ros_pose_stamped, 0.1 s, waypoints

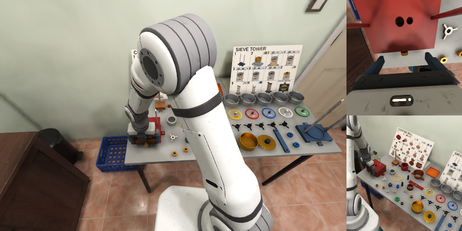R 368 322 69, 0 0 -100, 13 -99 0, 110. Base. Camera 0 157 731, 63 5 -78, 8 -100 0
pose: {position: {x: 0.3683, y: 0.3225, z: 0.0690}, orientation: {x: -0.998, y: -0.065, z: 0.000, w: 0.001}}
gripper: {position: 0.1100}
base: {forward: 0.0000, left: 0.0000, turn_left: 0.000}

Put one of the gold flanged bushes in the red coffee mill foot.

pose: {position: {x: 0.3662, y: 0.3164, z: 0.0900}, orientation: {x: -0.997, y: -0.071, z: -0.001, w: 0.001}}
base: {forward: -0.0001, left: 0.0000, turn_left: -0.001}
